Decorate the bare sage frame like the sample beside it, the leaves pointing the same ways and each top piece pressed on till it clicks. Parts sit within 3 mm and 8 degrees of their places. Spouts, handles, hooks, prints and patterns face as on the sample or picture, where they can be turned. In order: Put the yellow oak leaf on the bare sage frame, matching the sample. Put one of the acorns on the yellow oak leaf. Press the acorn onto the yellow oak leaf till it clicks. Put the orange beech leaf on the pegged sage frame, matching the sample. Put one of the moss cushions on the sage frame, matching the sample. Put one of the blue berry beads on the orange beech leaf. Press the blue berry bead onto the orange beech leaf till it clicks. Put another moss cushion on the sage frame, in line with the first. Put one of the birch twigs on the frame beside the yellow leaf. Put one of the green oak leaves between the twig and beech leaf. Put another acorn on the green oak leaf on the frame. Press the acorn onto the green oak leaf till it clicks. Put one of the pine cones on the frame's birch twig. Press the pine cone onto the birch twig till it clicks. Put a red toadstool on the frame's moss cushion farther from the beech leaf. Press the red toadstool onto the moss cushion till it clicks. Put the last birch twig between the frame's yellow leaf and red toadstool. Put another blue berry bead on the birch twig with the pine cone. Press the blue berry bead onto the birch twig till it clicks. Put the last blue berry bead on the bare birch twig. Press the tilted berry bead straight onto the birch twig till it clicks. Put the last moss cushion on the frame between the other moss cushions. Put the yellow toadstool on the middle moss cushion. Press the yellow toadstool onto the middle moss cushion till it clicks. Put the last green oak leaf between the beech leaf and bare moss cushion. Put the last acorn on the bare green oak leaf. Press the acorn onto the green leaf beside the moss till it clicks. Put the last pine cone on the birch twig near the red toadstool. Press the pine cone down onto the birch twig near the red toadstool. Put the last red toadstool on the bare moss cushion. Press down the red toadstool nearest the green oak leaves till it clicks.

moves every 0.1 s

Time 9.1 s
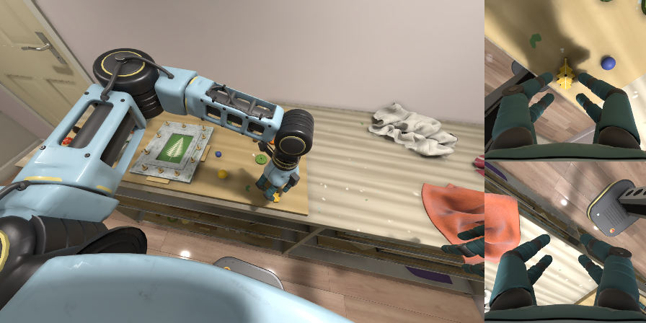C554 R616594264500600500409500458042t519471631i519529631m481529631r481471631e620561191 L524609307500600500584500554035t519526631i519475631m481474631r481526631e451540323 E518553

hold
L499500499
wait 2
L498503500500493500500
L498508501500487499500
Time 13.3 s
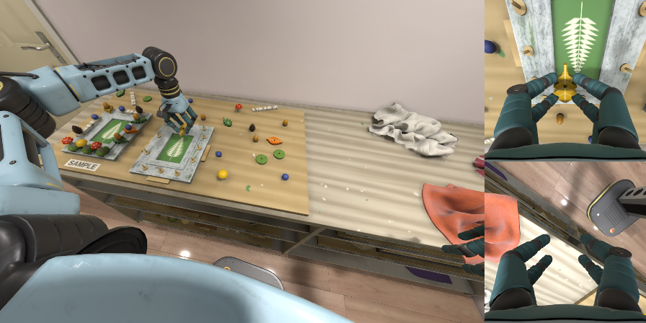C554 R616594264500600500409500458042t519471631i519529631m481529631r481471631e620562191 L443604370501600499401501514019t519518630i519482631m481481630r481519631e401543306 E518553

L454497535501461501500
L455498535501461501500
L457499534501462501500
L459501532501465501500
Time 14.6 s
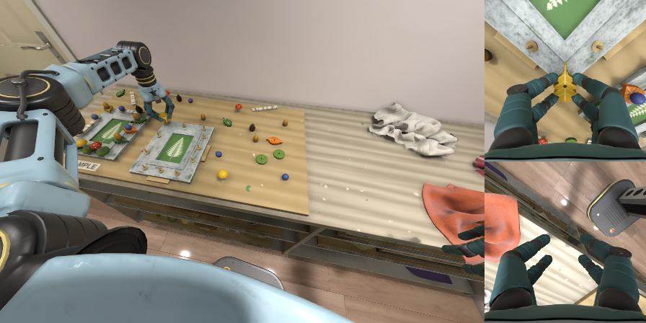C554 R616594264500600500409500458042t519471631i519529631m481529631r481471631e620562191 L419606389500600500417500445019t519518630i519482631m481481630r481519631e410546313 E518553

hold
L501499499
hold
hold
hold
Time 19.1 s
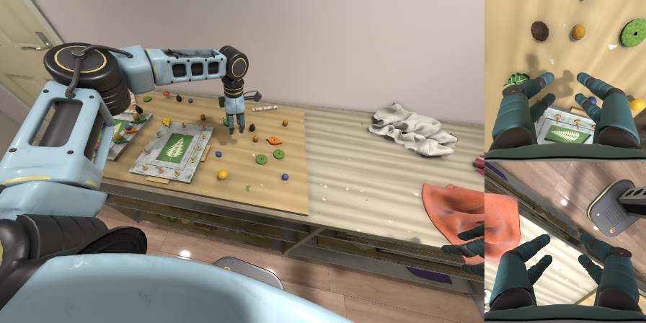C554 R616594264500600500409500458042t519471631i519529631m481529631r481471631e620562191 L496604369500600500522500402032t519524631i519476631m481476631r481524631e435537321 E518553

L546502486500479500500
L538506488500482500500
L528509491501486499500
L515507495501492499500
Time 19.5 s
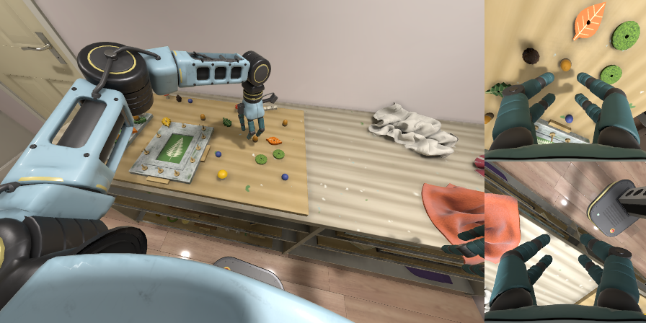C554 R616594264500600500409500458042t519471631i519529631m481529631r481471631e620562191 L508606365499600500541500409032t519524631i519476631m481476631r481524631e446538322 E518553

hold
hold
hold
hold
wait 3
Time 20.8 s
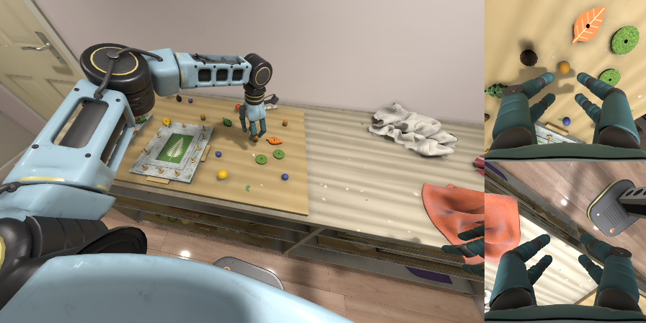C554 R616594264500600500409500458042t519471631i519529631m481529631r481471631e620562191 L509607365500600500543500410032t519524631i519476631m481476631r481524631e447538322 E518553

L498514500
L498526501
L498528501
L498521501
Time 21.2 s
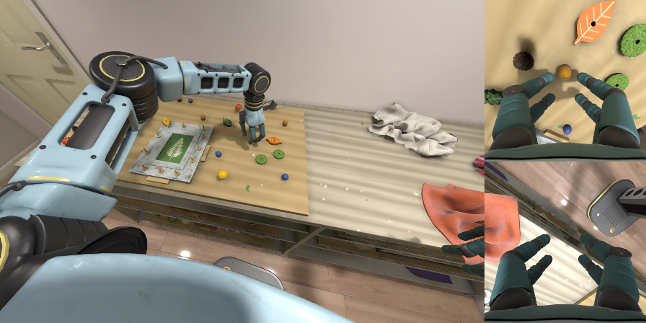C554 R616594264500600500409500458042t519471631i519529631m481529631r481471631e620562191 L509614365500600500544500410032t519524631i519476631m481476631r481524631e447542323 E518553

L499511500
L499504499
hold
Lt500495500i500506500m500505500r500495500
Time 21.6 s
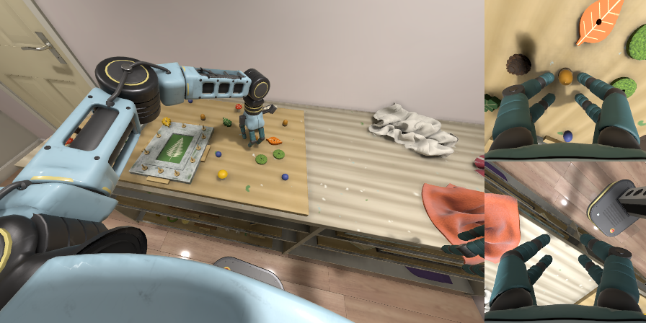C554 R616594264500600500409500458042t519471631i519529631m481529631r481471631e620562191 L509617366500600500543500410032t519524631i519476631m481476631r481524631e448543323 E518553

Li500510500m500510500r500490500
Lt500495500i500505500r500494500
Lt500495500i500505500m500504500r500496500
Lt500495500i500503500m500503500r500497500
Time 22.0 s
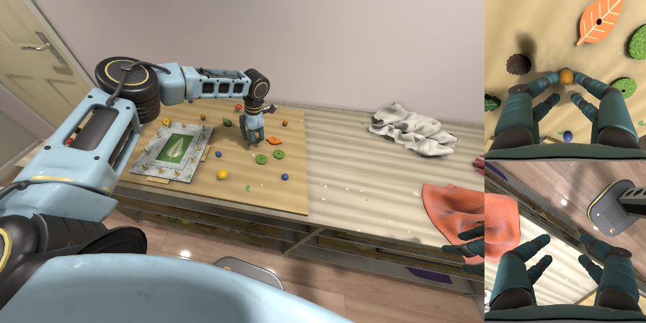C554 R616594264500600500409500458042t519471631i519529631m481529631r481471631e620562191 L509617365500600500543500410018t519518631i519483631m481485631r481517631e447543323 E518553

Lt500498499i500504499m500503499r500496499
Lt500495498i500509497m500508498r500492498
Lt500493497i500514495m500512496r500488496
L498498499t500492497i500513495m500510496r500490496
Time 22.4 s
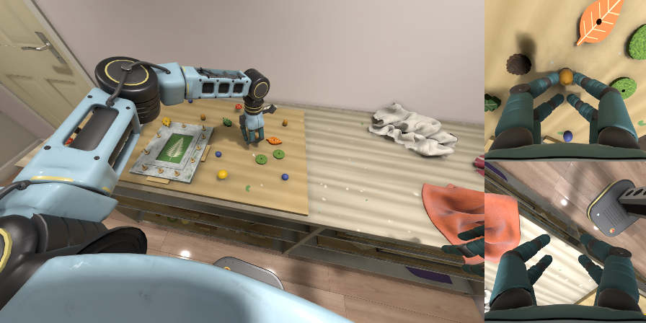C554 R616594264500600500409500458042t519471631i519529631m481529631r481471631e620562191 L509617366500600500543500410015t519517631i519485631m481493628r481508629e447543323 E518553

L497492499500499500500t500491497i500513495m500508497r500492497
L494485500500497500500i500513495e497492499
L484478503500493500500e489487498
L473475505500488500500e480485497
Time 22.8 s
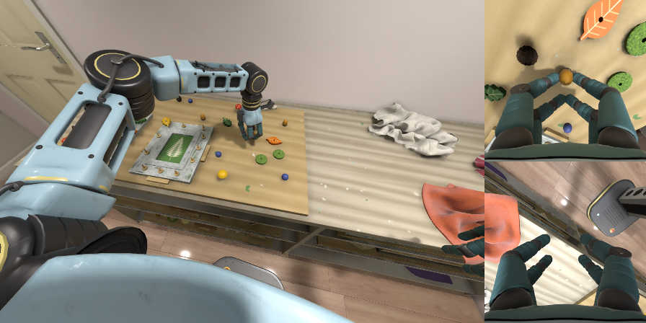C554 R616594264500600500409500458042t519471631i519529631m481529631r481471631e620562191 L506611366500600500548501412015t519516631i519485631m481494628r481507628e445541323 E518553

L462478508500483500500e472487496
L454486509499479500500e467490494
L450492509499478500500
L450494509500477500500
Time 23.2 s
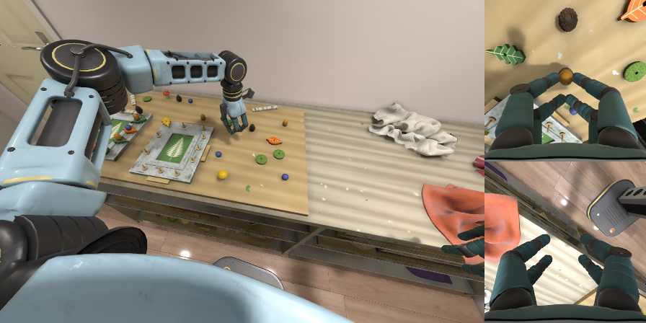C554 R616594264500600500409500458042t519471631i519529631m481529631r481471631e620562191 L490606369500600500568500427015t519516631i519485631m481494628r481507628e434537321 E518553

L450494509500477500500
L451494510500477500500
L451495510500477500500
L450495510500477501500
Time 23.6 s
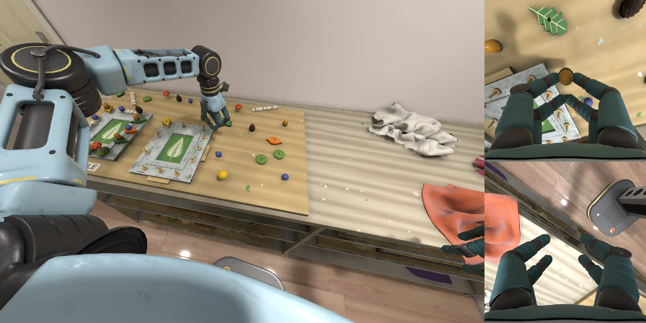C554 R616594264500600500409500458042t519471631i519529631m481529631r481471631e620562191 L473604373501600500586499450015t519516631i519485631m481494628r481507628e422536318 E518553

L450495509500478501500e477498490
L450495509500478501500
L451495509500477500500
L450496509500477500500
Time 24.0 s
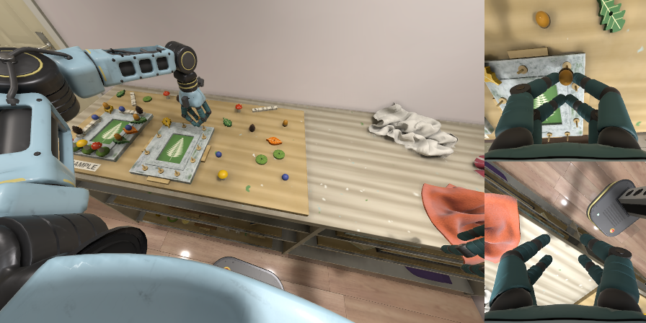C554 R616595264500600500409500458042t519471631i519529631m481529631r481471631e620562191 L455603377501600500597500476015t519516631i519485631m481494628r481507628e414537314 E518553

L451496510500477500500
L451497510500478501500
L451497509500478501500
L451497509500478501500
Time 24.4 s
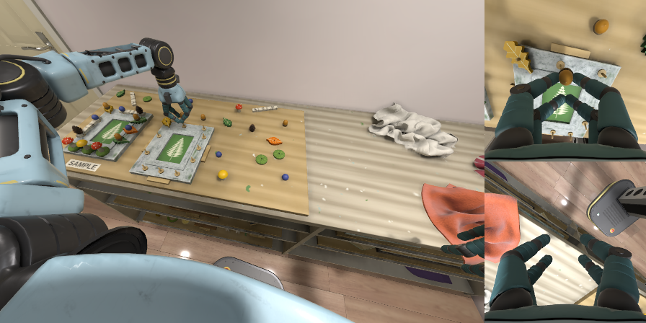C554 R616594264500600500409500458042t519471631i519529631m481529631r481471631e620562191 L440602380500600500600500500015t519516631i519485631m481494628r481507628e408538311 E518553

L453499509500478500500
L456501508500479500500
L464506507500483500500
L473509504500487501500
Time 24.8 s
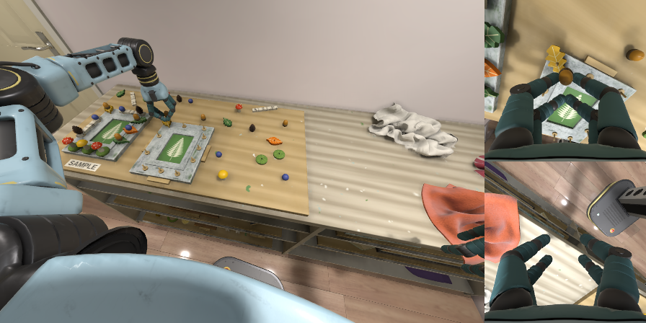C554 R616594264500600500409500458042t519471631i519529631m481529631r481471631e620562191 L423603383501600500596499528015t519516631i519485631m481494628r481507628e405541309 E518553

L484507502
hold
hold
hold
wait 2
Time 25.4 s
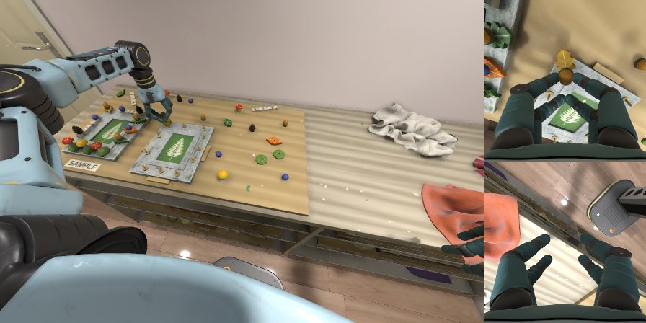C554 R616594264500600500409500458042t519471631i519529631m481529631r481471631e620562191 L420604384500600500595500531015t519516631i519485631m481494628r481507628e405542309 E518553

L501500499
L502499499
hold
hold
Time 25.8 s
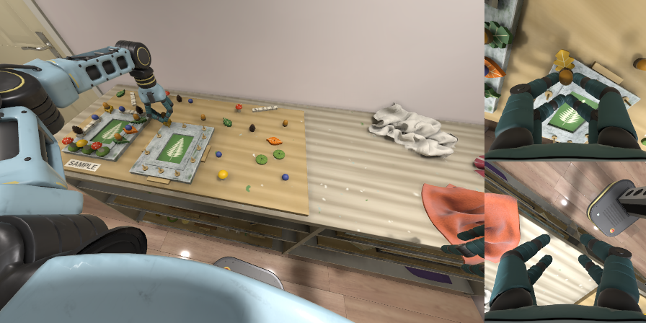C554 R616594264500600500409500458042t519471631i519529631m481529631r481471631e620562191 L421604384500600500595500531015t519516631i519485631m481494628r481507628e405542309 E518553

hold
L499503499
L498506499
L498508499
L499507499
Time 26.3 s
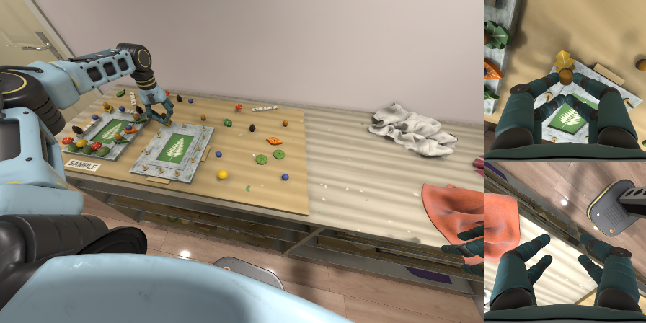C554 R616594264500600500409500458042t519471631i519529631m481529631r481471631e620562191 L421606384500600500595500531015t519516631i519485631m481494628r481507628e405542309 E518553

L500507499
L500507499
L500505499
hold
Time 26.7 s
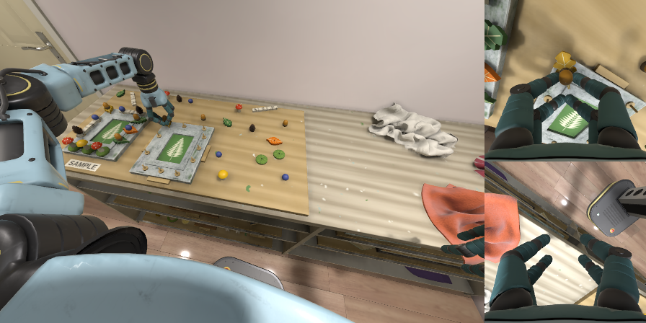C554 R616594264500600500409500458042t519471631i519529631m481529631r481471631e620562191 L421609384500600500595500531015t519516631i519485631m481494628r481507628e405543310 E518553

L500500499
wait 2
Lt500496499i500507498m500502499r500498499
Lt500499500i500499500m500501500r500501500
Lt500502500i500498500m500498500r500502500
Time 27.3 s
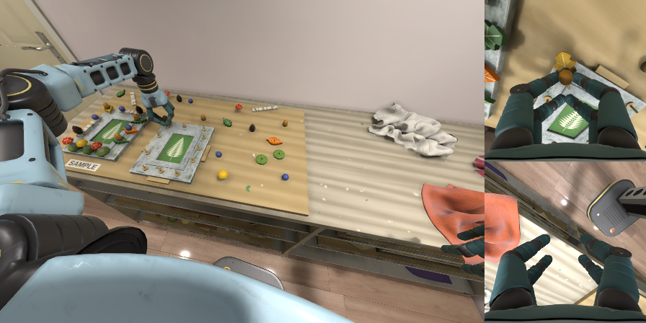C554 R616594264500600500409500458042t519471631i519529631m481529631r481471631e620562191 L421609384500600500595500531015t519517631i519485631m481494628r481507628e405543310 E518553

Lt500504500i500496500m500496500r500504500
Lt500506500i500495500m500490501r500509501
Lt500506500i500495500m500488502r500510502
Lt500501500i500497500m500489502r500509502
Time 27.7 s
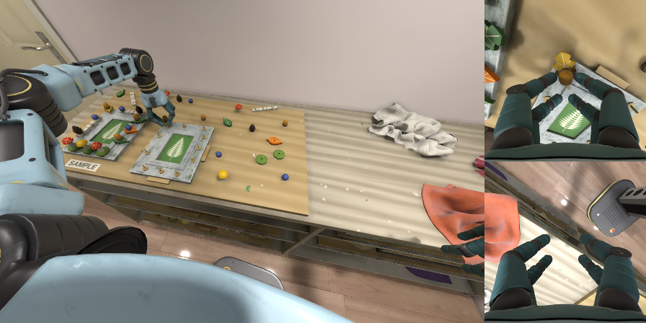C554 R616594264500600500409500458042t519471631i519529631m481529631r481471631e620562191 L421609384500600500595500531026t519522631i519480631m481486629r481514629e405543310 E518553

Lr500506502
L500494499m500496501r500504501
L500484499
L500481499t500496500i500505500m500503501r500496500
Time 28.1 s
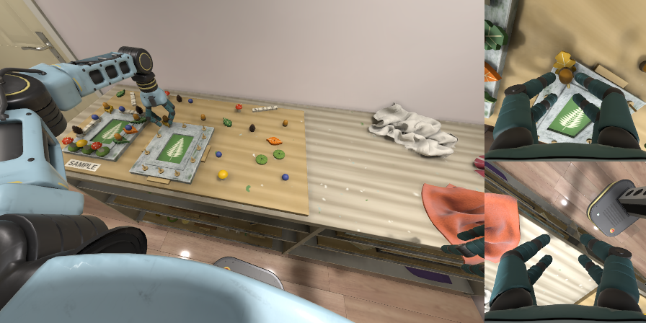C554 R616594264500600500409500458042t519471631i519529631m481529631r481471631e620562191 L421607384500600500595500531027t519521631i519479631m481480631r481520631e405543309 E518553

L500486499t500496500
Lt500496500i500505500m500504500
Lt500496500i500505500m500505500r500496500
Lt500496500i500505500m500505500r500496500
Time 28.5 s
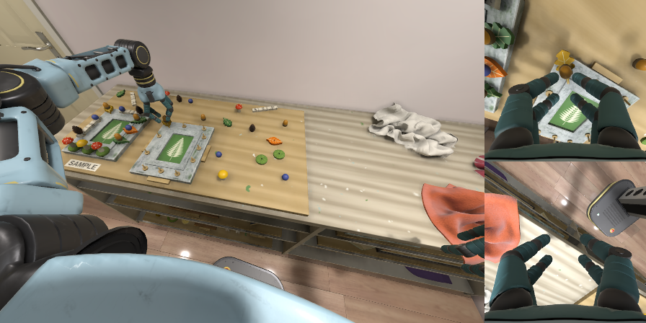C554 R616594264500600500409500458042t519471631i519529631m481529631r481471631e620562191 L421604384500600500595500531017t519517631i519484631m481483631r481516631e405542309 E518553

Lt500496500i500505500m500505500r500496500
Lt500496500i500505500m500505500r500496500
Lt500496500i500505500m500505500r500496500
Lt500496500i500505500m500505500r500496500
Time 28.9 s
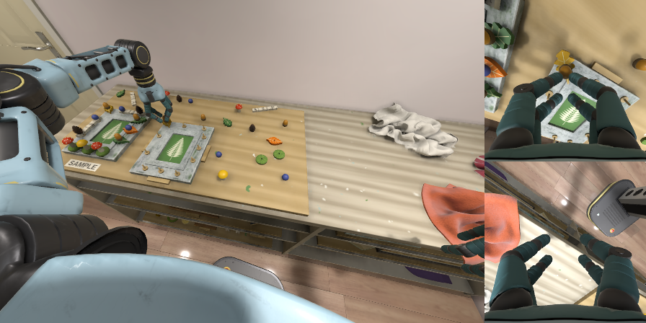C554 R616594264500600500409500458042t519471631i519529631m481529631r481471631e620562191 L421604384500600500595500531006t519512631i519489631m481489631r481511631e405542309 E518553

Lt500496500i500505500m500505500r500496500
Lt500496500i500505500m500505500r500496500
Lt500496500m500504500r500496500
L500502499t500499500i500501500m500501500r500499500
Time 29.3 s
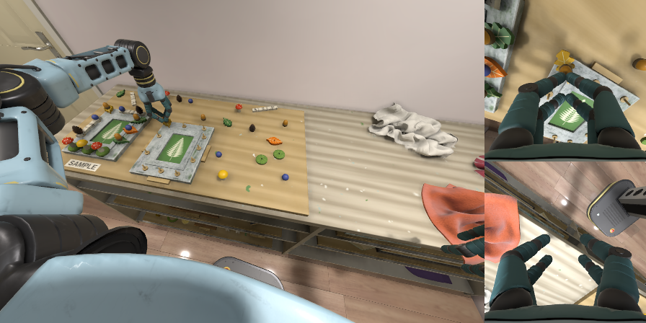C554 R616594264500600500409500458042t519471631i519529631m481529631r481471631e620562191 L421604384500600500595500531000t519508631i519493631m481493631r481508631e405542309 E518553

L500506499t500497498i500506497m500506497r500495497
L500510499t500496497i500509495m500508495r500492496
L500513499t500496498m500508496
L500514499r500493497
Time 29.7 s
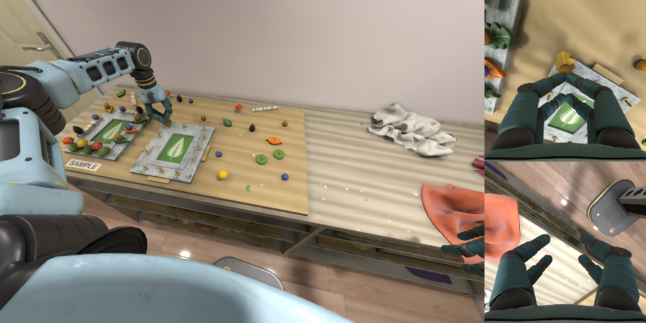C553 R616595264500600500409500458042t519471631i519529631m481529631r481471631e620562192 L421605385500600501595500532000t519507630i519493630m481495630r481507630e405542310 E518553

hold
Li500509497
hold
hold
L499505499t500499500i500507498m500504498r500496498
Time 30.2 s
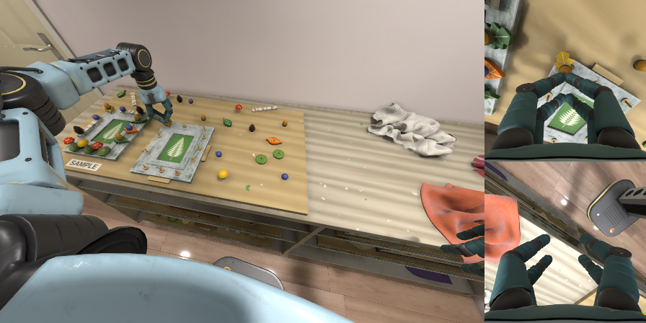C553 R616595265500600500409500458042t519471631i519529631m481529631r481471631e620562192 L421605385499600502595500532000t519507629i519493630m481495631r481507630e404543311 E518553

L500497499t500507501i500496500m500494500r500505500
L504491499498506499500t500517502i500485501m500483501r500516501
L509486498499512499500t500519502i500481501m500480501r500519501
L516485495500522500500i500483500e504491502
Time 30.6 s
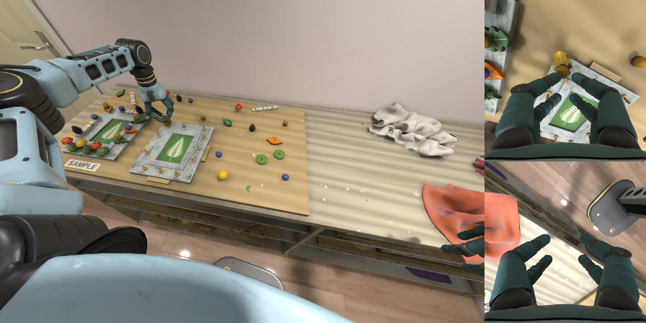C554 R616594264500600500409500458042t519471631i519529631m481529631r481471631e621561191 L422603384500600500596500528014t519517631i519486631m481486631r481514631e405542309 E518553

L521488494500529500500t500506500i500490500
L525494494500535500500i500496500
L527498495499538500500
L528501495499539500500
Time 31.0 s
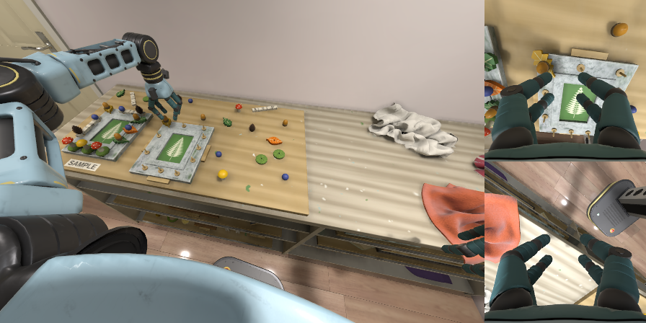C554 R616594264500600500409500458042t519471631i519529631m481529631r481471631e620562191 L430600383500600500599500486036t519526631i519473631m481474632r481526631e406539310 E518553

L529501494500539500500
L528501494500539499500
L528501494500539499500e508499505
L528502494500539499500e510497506
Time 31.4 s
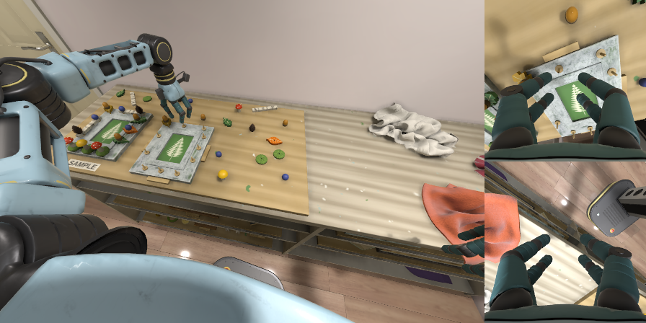C554 R616594264500600500409500458042t519471631i519529631m481529631r481471631e620562191 L441600381500600500581500441037t519526631i519473631m481474632r481526631e409540312 E518553

L528502494500539500500
L528501494500539500500
L528501494500540500500
L528501494500539499500
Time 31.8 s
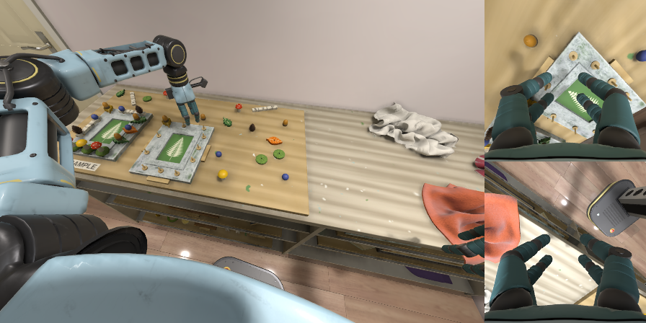C554 R616594264500600500409500458042t519471631i519529631m481529631r481471631e620561191 L451601379500600500543500410037t519526631i519473631m481474632r481526631e412539313 E518553

L528502494500539499500
L528502495500539500500e514499507
L528502495500539500500e515498507
L528501495500539500500e516498507
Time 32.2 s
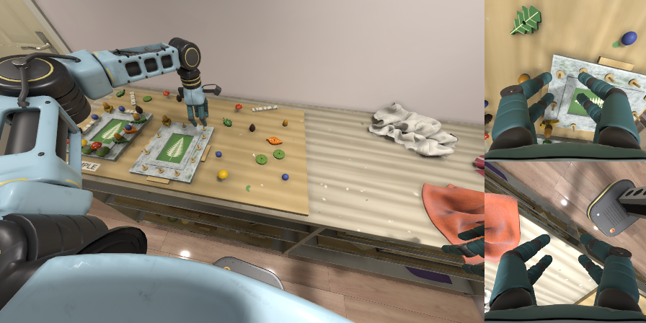C554 R616594264500600500409500458042t519471631i519529631m481529631r481471631e620561191 L460602378500600500502500400037t519526631i519473631m481474632r481526631e416539316 E518553

L528501494500540499500
L528501494500540499500
L528501494500539500500
L528501494500539500500
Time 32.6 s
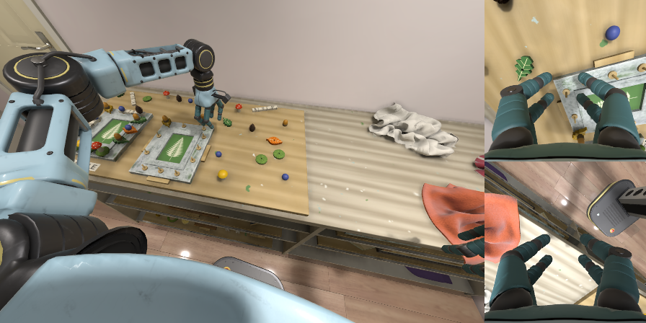C554 R616594264500600500409500458042t519471631i519529631m481529631r481471631e620562191 L472602376500600500449500414037t519526631i519473631m481474632r481526631e422540318 E518553

L527501495500539500500e518500506
L527501495500539499500e518501506
L528502494500539499500e519501506
L528502494500539500500e520501505
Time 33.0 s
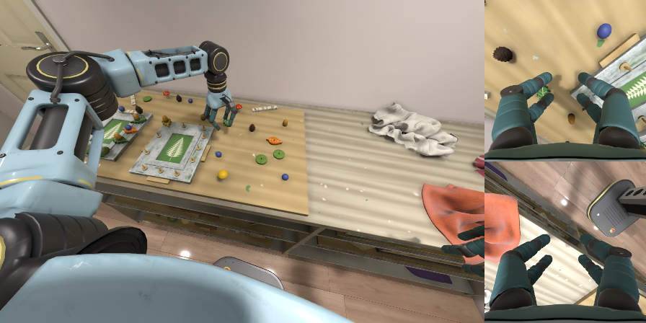C554 R616594264500600500409500458042t519471631i519529631m481529631r481471631e620562191 L482603374500600500415500448037t519526631i519473631m481474632r481526631e428540320 E518553

L528501495501539500500
L528501495500540500500
L528501494500540499500
L527502494500539499500
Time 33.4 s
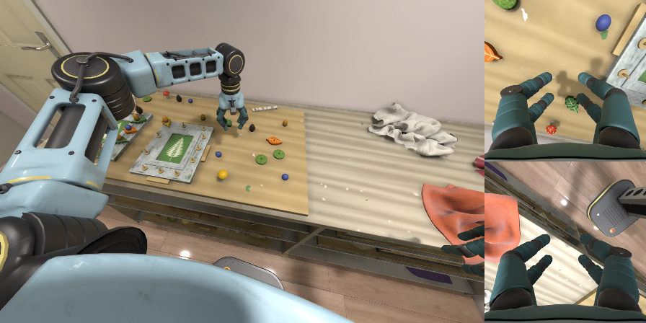C554 R616594264500600500409500458042t519471631i519529631m481529631r481471631e620562191 L492604373500600500400500495037t519526631i519473631m481474632r481526631e435541322 E518553

L527501494500539499500
L527501494500539500500
L528501495501540500500e525503502
L528502495501539500500e525500500
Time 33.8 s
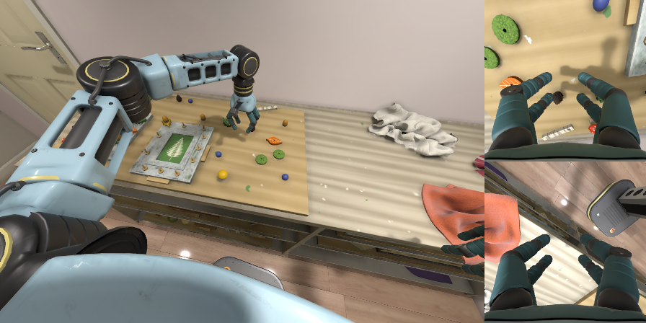C554 R616594264500600500409500458042t519471631i519529631m481529631r481471631e620562191 L502604371500600500409500542037t519526631i519473631m481474632r481526631e443543323 E518553

L527502495501539500500
L527501494500539500500
L527501494500540499500
L527501494500540499500
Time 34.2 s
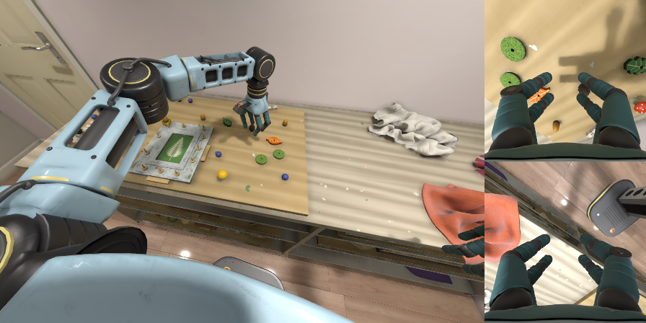C554 R616594264500600500409500458042t519471631i519529631m481529631r481471631e620562191 L513605369500600500440500580037t519526631i519473631m481474632r481526631e452544323 E518553

L527501495500539499500
L527502495501539500500
L527501495501539500500
L527502494501539500500e531503492
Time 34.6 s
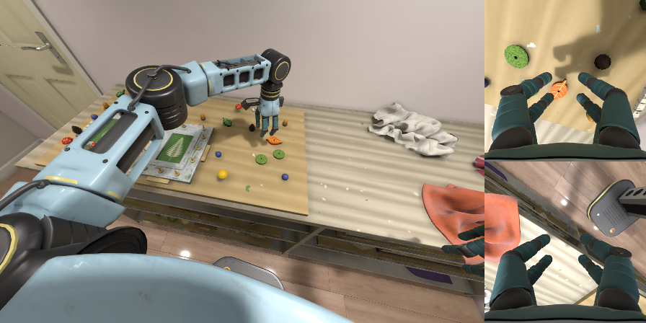C554 R616594264500600500409500458042t519471631i519529631m481529631r481471631e620562191 L523605368500600500485500599037t519526631i519473631m481474632r481526631e461546322 E518553

L526503494500537500500
L522506495500532499500
L516509496500524499500
L508507498501514499500
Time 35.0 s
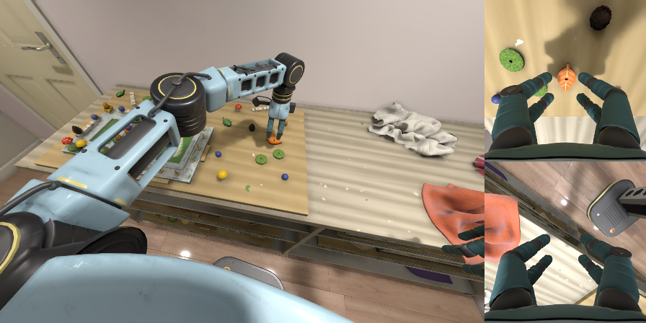C554 R615594264500600500409500458042t519471631i519529631m481529631r481471631e620562191 L531607366500600499525501597037t519526631i519473631m481474632r481526631e471548319 E518553

hold
L499500499501502500500
hold
hold
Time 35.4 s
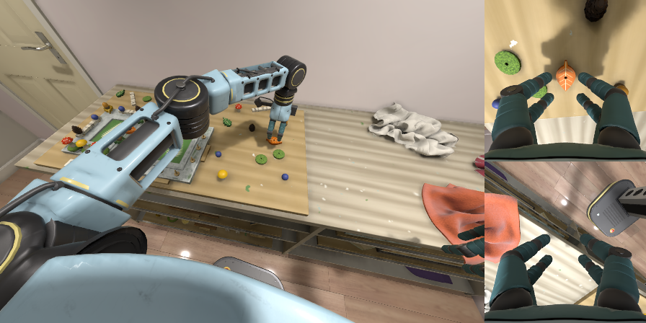C554 R615594264500600500409500458042t519471631i519529631m481529631r481471631e620562191 L532608366500600500531500595037t519526631i519473631m481474632r481526631e472549318 E518553

hold
hold
hold
L497499499
hold
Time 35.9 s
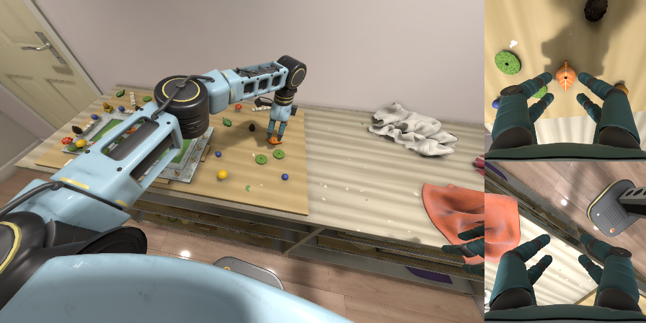C554 R615594264500600500409500458042t519471631i519529631m481529631r481471631e620562191 L532608366500600500531500595037t519526631i519473631m481474632r481526631e472549318 E518553

hold
L498500499
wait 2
L498514500
L497527500500499500500
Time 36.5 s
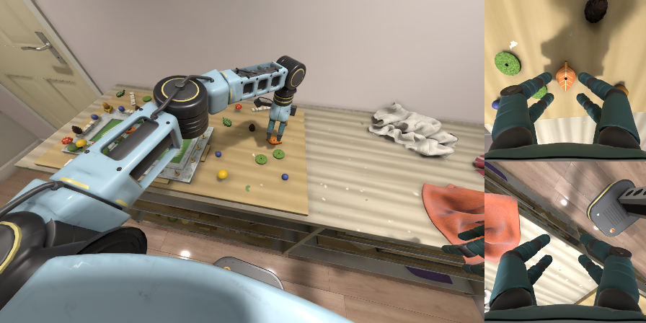C554 R615594264500600500409500458042t519471631i519529631m481529631r481471631e620562191 L532610366500600500531500595037t519526631i519473631m481474632r481526631e472549319 E518553

L497529500
L498521500
L499511499
L499504499
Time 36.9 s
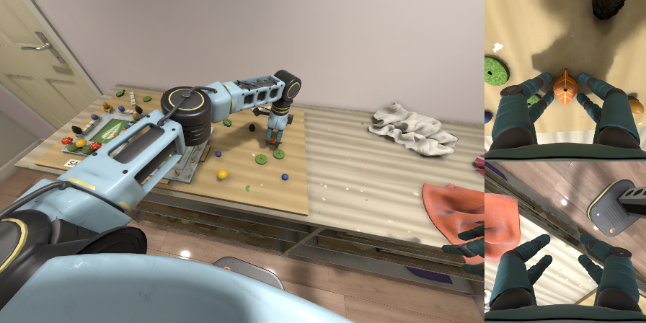C554 R615594264500600500409500458042t519471631i519529631m481529631r481471631e620562191 L532618366500600500530500595037t519526631i519473631m481474632r481526631e472554318 E518553

hold
Lt500494500i500505500m500506500r500494500
hold
Lt500494500i500505500
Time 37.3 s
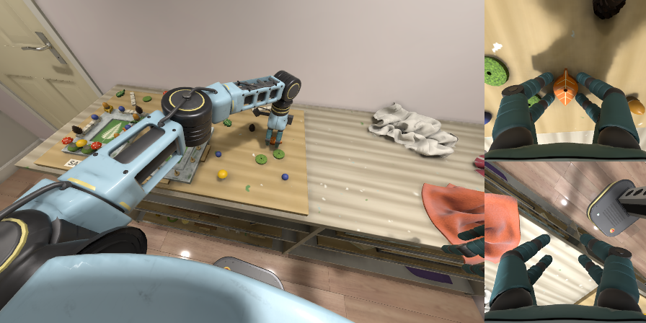C553 R616594264500600500409500458042t519471631i519529631m481529631r481471631e620562191 L532618367500600500530500595030t519522631i519476631m481476632r481523631e473554318 E518553

Lt500495500i500505500m500506500r500494500
Li500505500
Lt500497499i500503499m500504499r500496499
Lt500495498i500507498m500509497r500492497
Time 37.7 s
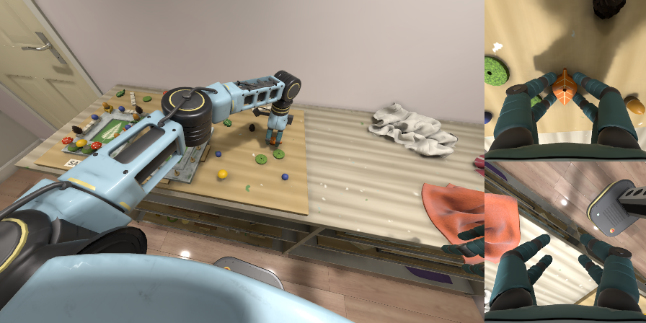C553 R616594264500600500409500458042t519471631i519529631m481529631r481471631e620562191 L532618367500600500530500595022t519518631i519480631m481479632r481519632e473554318 E518553

Lm500510497
L498499499t500494498i500510497m500512496r500490496
L497493499t500493497i500511496m500514495r500488495
L495485499
L486475497e481483507
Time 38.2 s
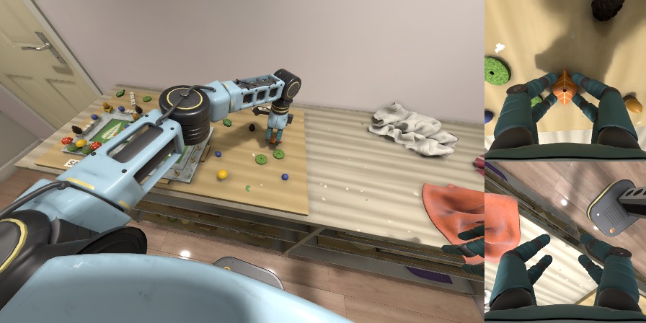C554 R615594264500600500409500458042t519471631i519529631m481529631r481471631e620562191 L531616366500600500530500595018t519516630i519482630m481480631r481518630e471553319 E518553

L475470495500499500500r500488496e468478511
L460474492500498500500
L448481490499498500500
L440488489499497500500
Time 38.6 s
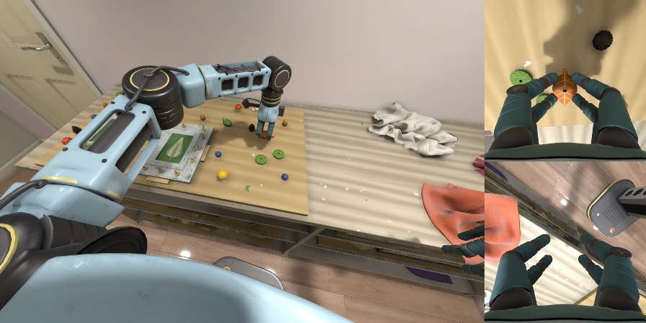C554 R615594264500600500409500458042t519471631i519529631m481529631r481471631e620562191 L520608365500600501528499596017t519516630i519482630m481480631r481518630e455546323 E518553

L438492489499497500500
L438494488499497500500e438492495
L438495488499498500500e442493491
L437495488499498500500
